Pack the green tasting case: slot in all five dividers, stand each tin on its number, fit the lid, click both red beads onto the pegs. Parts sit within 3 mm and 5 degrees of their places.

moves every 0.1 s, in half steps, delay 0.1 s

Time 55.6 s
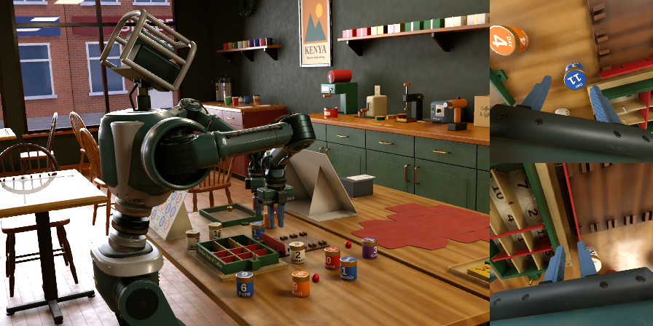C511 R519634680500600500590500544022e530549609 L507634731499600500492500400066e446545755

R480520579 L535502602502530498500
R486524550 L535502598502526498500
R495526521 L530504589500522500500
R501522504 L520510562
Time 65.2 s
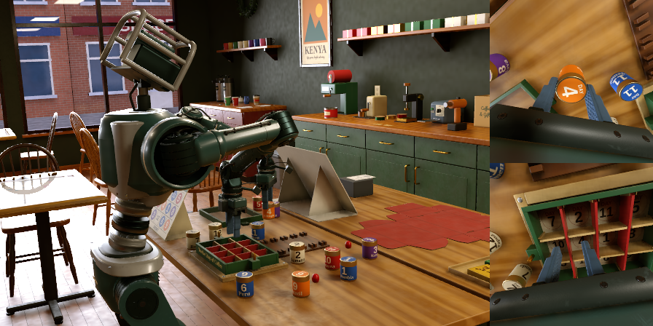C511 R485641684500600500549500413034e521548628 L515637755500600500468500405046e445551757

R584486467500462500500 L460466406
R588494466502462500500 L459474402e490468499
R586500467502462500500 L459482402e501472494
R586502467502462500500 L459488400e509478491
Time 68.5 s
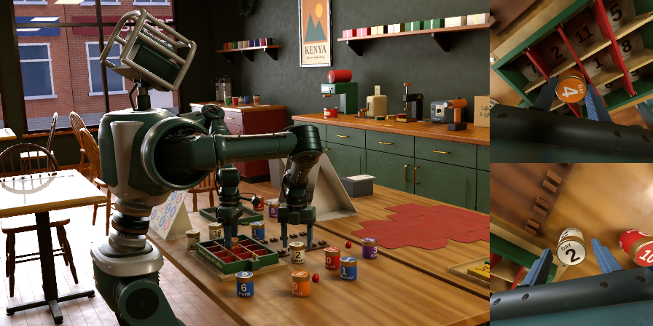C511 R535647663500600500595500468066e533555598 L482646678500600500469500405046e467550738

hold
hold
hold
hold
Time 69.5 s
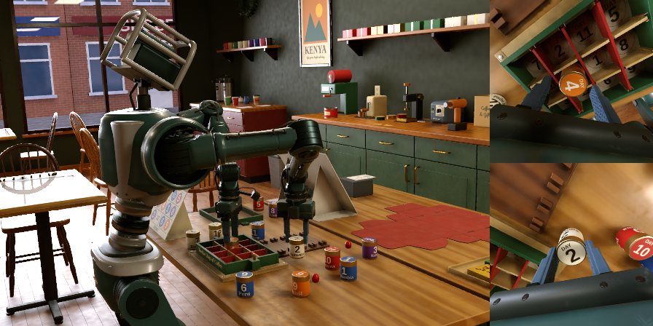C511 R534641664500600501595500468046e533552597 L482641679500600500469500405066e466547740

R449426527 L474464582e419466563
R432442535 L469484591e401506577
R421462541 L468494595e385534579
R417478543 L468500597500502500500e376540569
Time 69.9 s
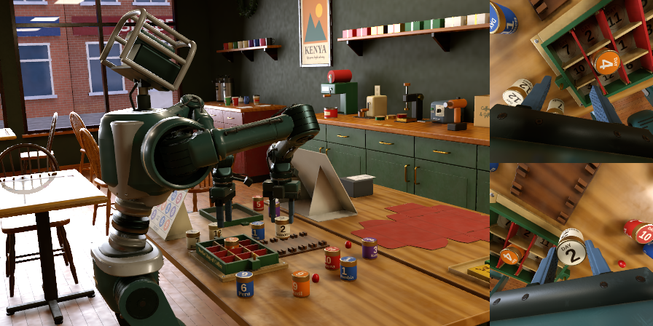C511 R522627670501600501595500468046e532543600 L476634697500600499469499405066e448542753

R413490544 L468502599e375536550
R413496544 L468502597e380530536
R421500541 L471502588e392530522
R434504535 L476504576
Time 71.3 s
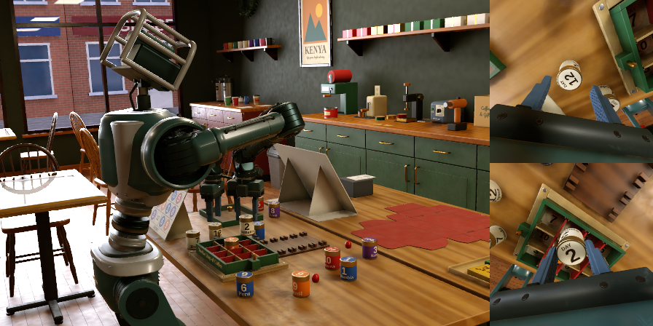C511 R496629684500600501595500468046e524543621 L466638728500600500468500405066e410554767

R498512498498502500500 L500514502
R496528499 L500528502
R496546499 L501536504502498500500
R498554498 L502532504
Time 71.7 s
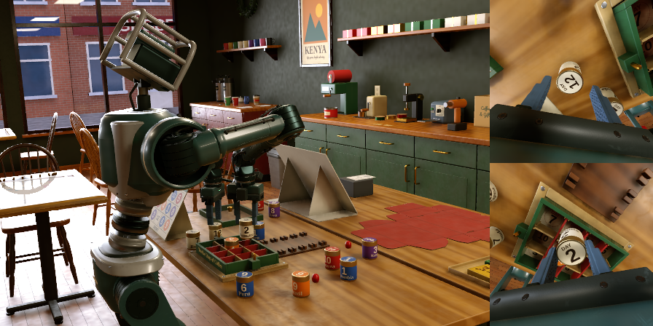C511 R496632684500600500595500467046e524544622 L466641728500600500468500405066e411555767

R500552500 L500524502
R500546500 L500516500
R498534500 L500508500
R500522500
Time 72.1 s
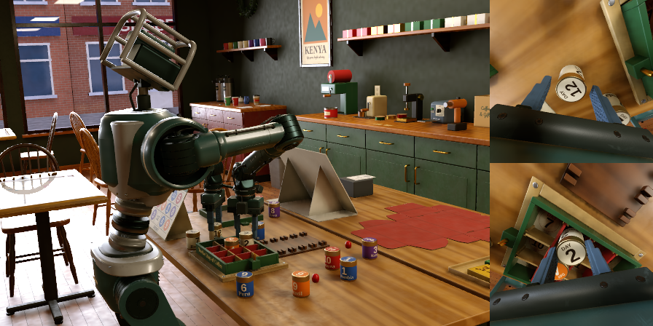C511 R496644684500600500595500467046e524551624 L467647728500600501469501405066e413557767

R500512500
R500506500
hold
R500504500500500500514 L500500502500500500476
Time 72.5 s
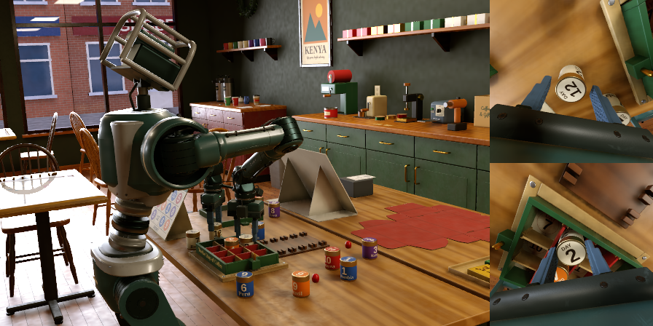C511 R496646684500600500595500467046e523553625 L467647728500600501469501405066e413557767

hold
L500500500
hold
hold
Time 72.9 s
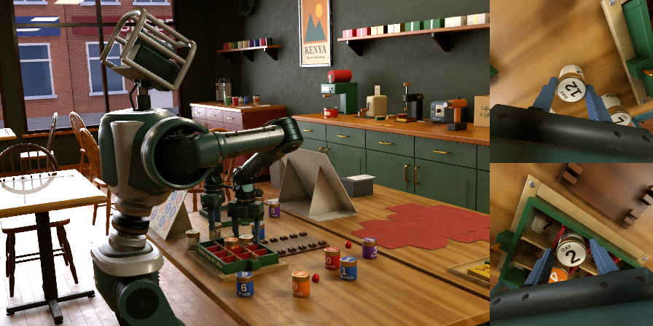C511 R496647684500600500595500467060e523553625 L467647728500600501469501405046e413557767

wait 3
R502480500500500500506 L500480498
R507462495 L501456494
R531458474 L503434479
R558464452 L503422459
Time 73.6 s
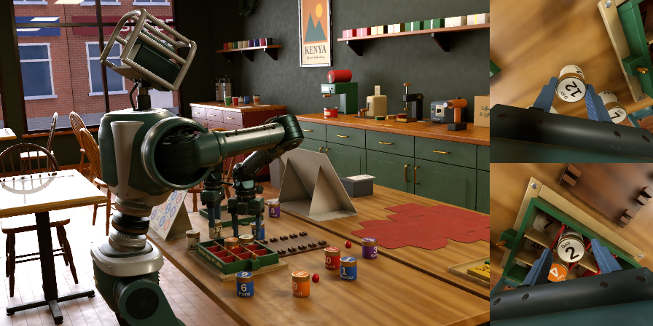C511 R496642683500600500595500467066e524551624 L467643728500600501469501405046e411556767

R575474440 L504430437
R580482435 L506446419
R582490433e522484419 L506464408
R584494433e516488421 L506476404
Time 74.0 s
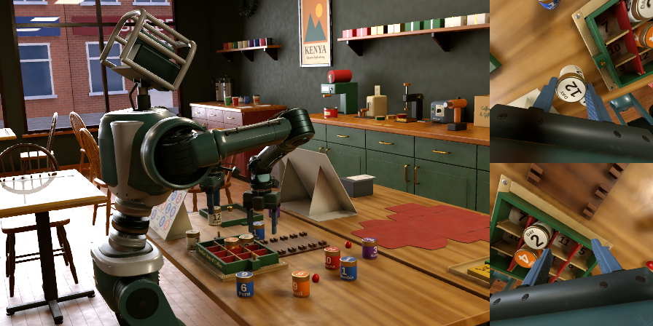C511 R511636671500600500594500467066e530546608 L468628715500600501469501405046e417551766

R584496435e512494422 L506486402e607484466
R586496434e508498422 L507492400e613488453
R586498434e504500425 L507496400
R584500433e501504431 L505500400
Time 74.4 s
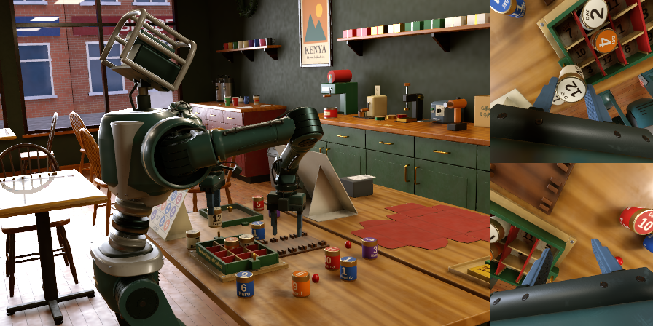C511 R529635656500600500595500467066e533544590 L469624694500600501469501405046e440547759

R584500433e498502436 L506502408500500500500
R584500433 L506504423
R584500435 L504510451
R582500435 L501518480
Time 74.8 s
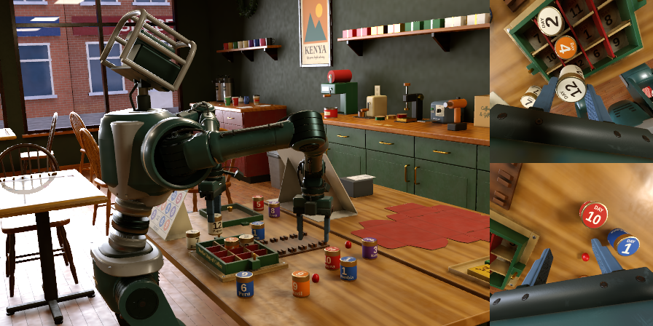C511 R548635641500600500594500467066e533545576 L470625674500600501469501405046e461549745

R579502437 L499518496
R571504444 L500514500
R548510464 L500508502
R524518483
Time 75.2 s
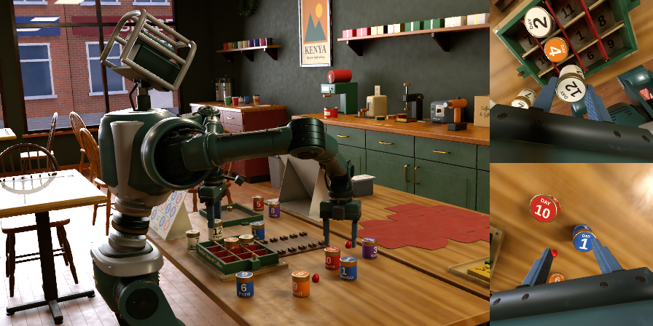C511 R564635627499600500594501467066e532548568 L470628671500600501469501405046e464551742

R507518495
R502514500
R500510500
hold
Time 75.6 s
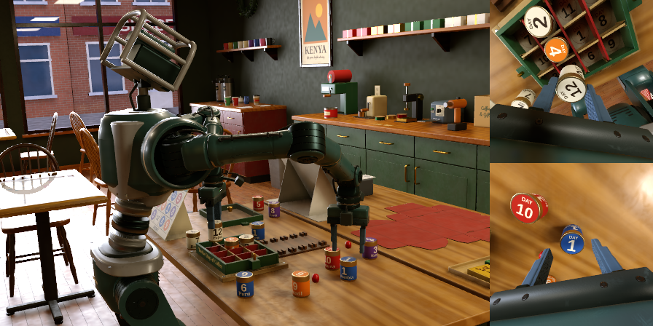C511 R567638625499600499594500467066e532551568 L470629671500600501469501405046e464552742

hold
hold
hold
R500512498502500500500 L500514498
R500526498 L500528498500502500500
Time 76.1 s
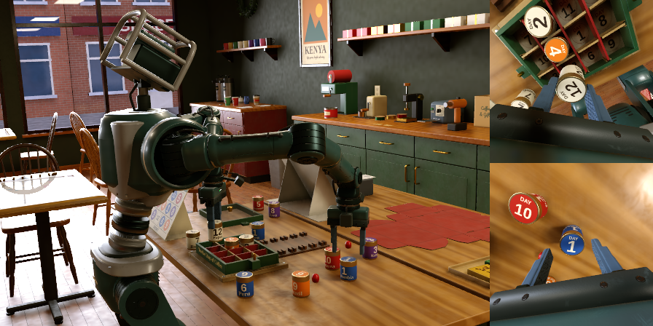C511 R567639625500600500595500467066e532551568 L470629671500600501469501405046e464552742

R499534496 L500544498
R499534496 L500554500
R500526498 L500554500
R500514500 L500546500
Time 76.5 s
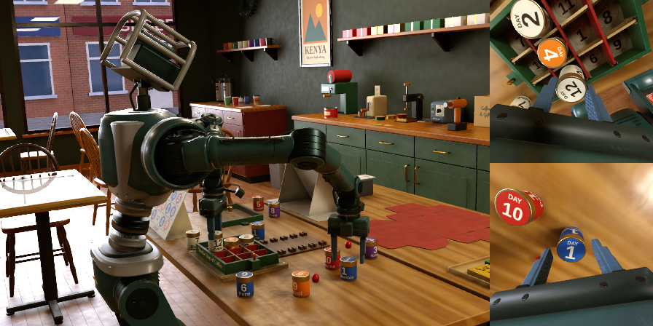C511 R567646624500600500595500467066e532554568 L470639671500600501468501405046e465558741

R500506500 L498534498
L500520500
L502510500
L500506500
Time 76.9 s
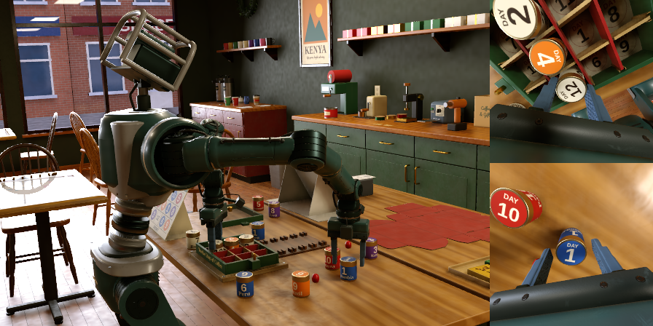C511 R567648624500600500595500467066e532555569 L470645671500600501468501405046e465563740

hold
hold
R500500500500500500476 L498504500500500500514
hold
hold
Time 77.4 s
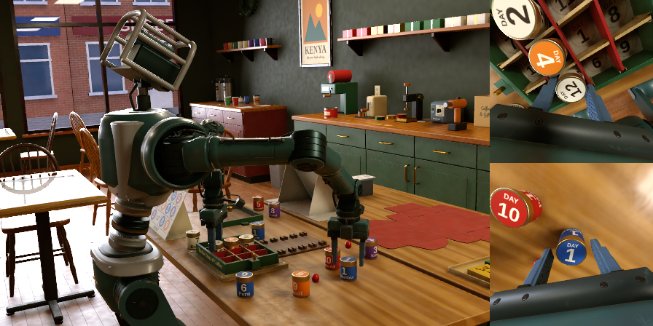C511 R567648624500600500595500467063e532555569 L470646671500600501468501405047e465564740

hold
L500498500
hold
hold
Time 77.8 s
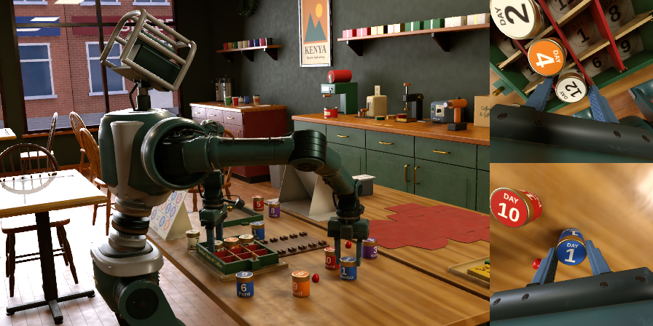C511 R567648624500600500595500467046e532555569 L470646671500600501468501405060e465564740

hold
R498478500e498480496 L500480500500500500506e500482502
R492454503 L500458502500502500500e499466504
R474432514 L503448506498512498500e492458513
R451426525e497476490 L504450512497526494500e482456518
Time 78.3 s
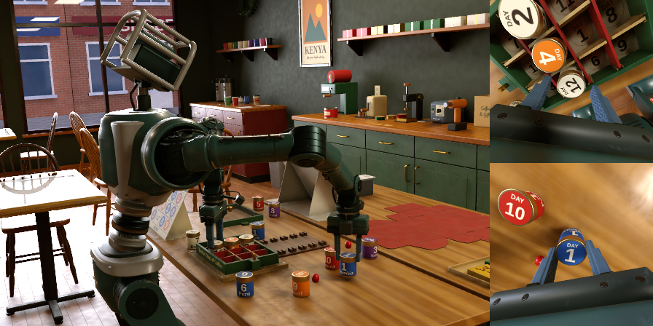C511 R567643624500600500595500467046e532552568 L470642671500600501468501405066e465560741

R432436535e493462493 L505458524497534492500
R419452541e495456507 L506468533495534493500
R409464546 L508482543495536495500
R405476547 L508492547495536493500
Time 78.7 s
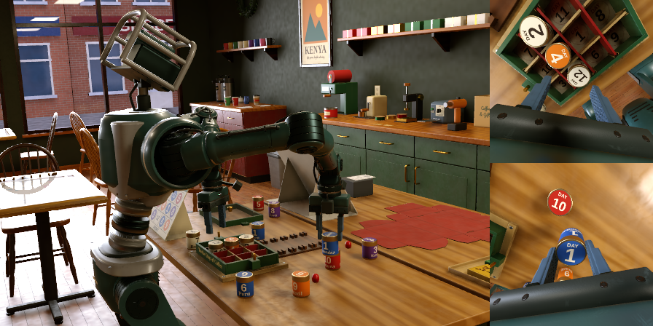C511 R553629631500600500594500467046e531543567 L471632676505600498448501415066e459551747

R405484547 L508498547493536493500
R405488547 L506500548493536495500
R405492549 L500500550493536495500
R405494549e502484564 L492500549493536495500
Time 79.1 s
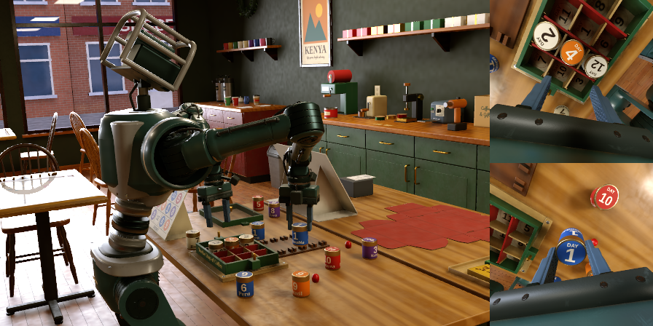C511 R533625642500600500594500467046e531539574 L473631686508599491427500432066e445549757

R403496547498500502500e499482573 L486500544493536495500
R405498547 L477500541491536495500
R405500549 L468500536491536495500e410518524
R405500549 L462498533491536495500e410520518
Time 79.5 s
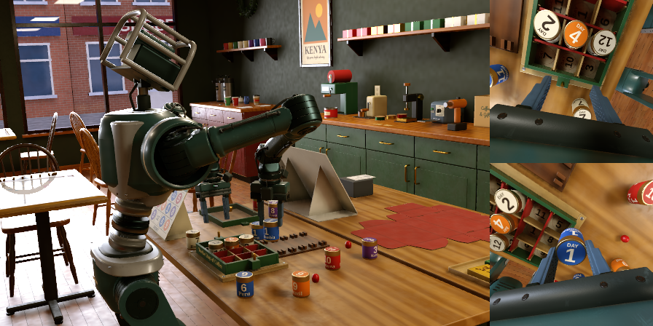C511 R515624652500600500594500467046e531536589 L471631695509598485413500451066e427549764

R411500546 L457500528492538497500e413518513
R420504539 L454500522492538499500e420524506
R449512525 L452500518492536499500e423524500
R476516513 L450500519492536499500
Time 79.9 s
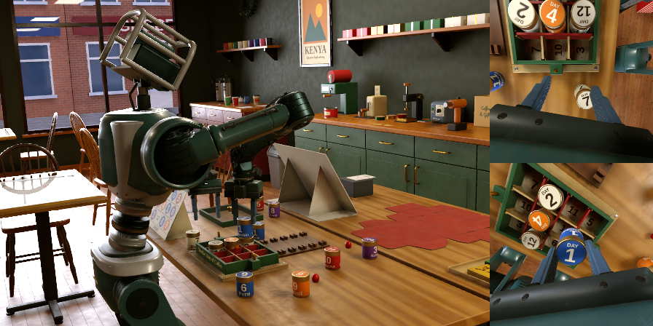C511 R493625663500600500594500467046e528535607 L461631702505597475402500480066e408554767

R492516503 L450508517494532499500
R500514500 L455516514494526499500
L471524510496516501500
L487528506
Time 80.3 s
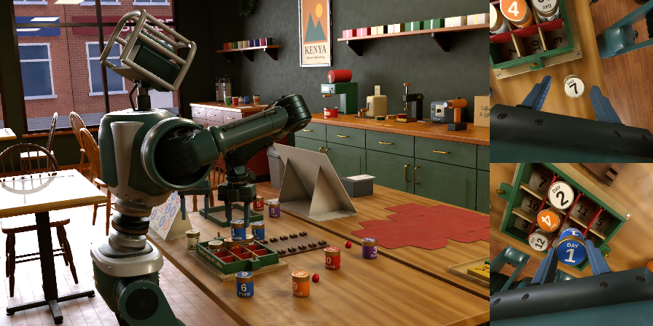C511 R490628665500600500594500467046e527537610 L450633706500595469400501503066e393557766

R500500500 L498524502
L500518500
hold
hold
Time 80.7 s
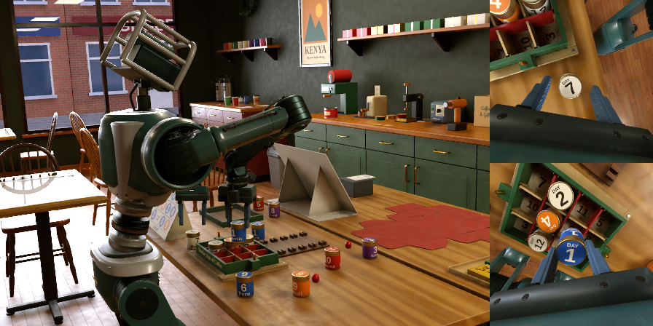C511 R490629665500600500594500467046e527538611 L449638707498595469400500506066e394558766

L500500500
hold
R500502500 L500502500
R500514500 L498514502
R500530500 L499528504e502512500
R500546500 L499534506e504520498
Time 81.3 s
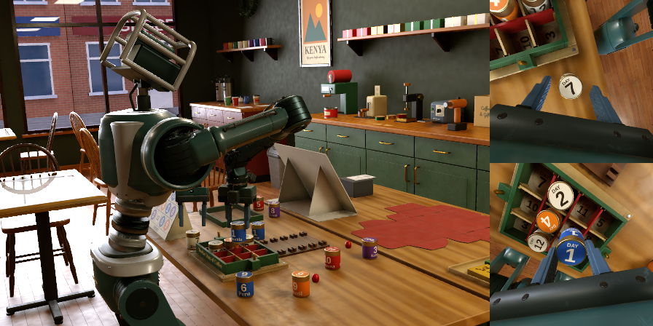C511 R490630665500600500595500467046e528538611 L449640707498595469400500506066e394559766

R500554502 L499534504e504518499
R500554500 L500526502
R500548500 L500516500
R500534500
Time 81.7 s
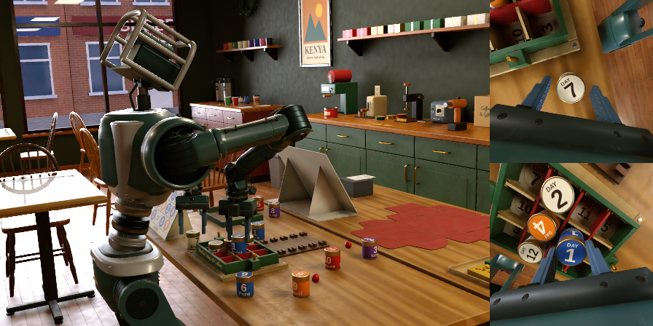C511 R490641665500600500595500467046e528545614 L448646708498595469400500506066e395562766

R500520500
R500512500 L500500500
R500506500
hold
